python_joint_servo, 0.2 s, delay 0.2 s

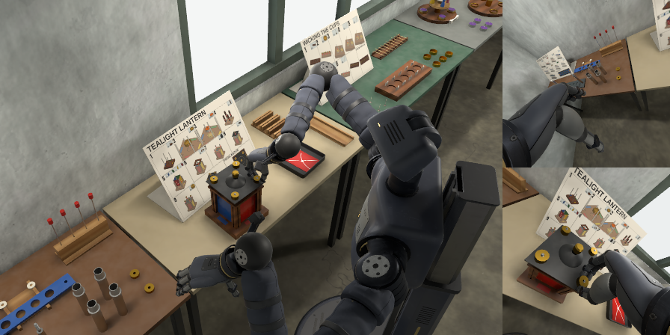R joints 111 43 -105 129 68 -96 115, 461 -170 188, 0 1 -100, 87 -50 0, 17, tips 15 31 124, 24 63 125, 7 62 125, -10 42 56, -22 41 51. L joints 67 64 -18 119 76 -113 38, 442 344 348, 0 0 -100, -100 0 0, 96, tips 15 12 123, 21 -106 124, 4 -106 125, -13 -107 122, -28 -104 102. Torso joints 607. Base. Camera 205 870 1287, 18 -69 -70, -97 -26 0
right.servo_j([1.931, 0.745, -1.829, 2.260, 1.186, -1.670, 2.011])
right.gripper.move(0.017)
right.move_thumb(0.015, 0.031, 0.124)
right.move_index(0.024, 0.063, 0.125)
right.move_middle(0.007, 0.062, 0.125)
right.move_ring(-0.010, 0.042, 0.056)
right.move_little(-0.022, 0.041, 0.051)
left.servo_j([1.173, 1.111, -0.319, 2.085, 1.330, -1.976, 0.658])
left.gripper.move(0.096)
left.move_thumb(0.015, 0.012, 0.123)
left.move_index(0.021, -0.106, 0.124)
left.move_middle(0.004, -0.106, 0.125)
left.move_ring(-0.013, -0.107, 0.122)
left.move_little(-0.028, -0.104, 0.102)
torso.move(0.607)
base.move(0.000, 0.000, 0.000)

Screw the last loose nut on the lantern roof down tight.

right.servo_j([2.110, 0.420, -2.090, 1.933, 1.724, -1.764, 2.772])
right.gripper.move(0.002)
right.move_thumb(0.016, 0.043, 0.121)
right.move_index(0.023, 0.057, 0.124)
right.move_middle(0.006, 0.058, 0.123)
right.move_little(-0.021, 0.041, 0.052)
left.servo_j([1.177, 1.105, -0.324, 2.086, 1.327, -1.979, 0.662])
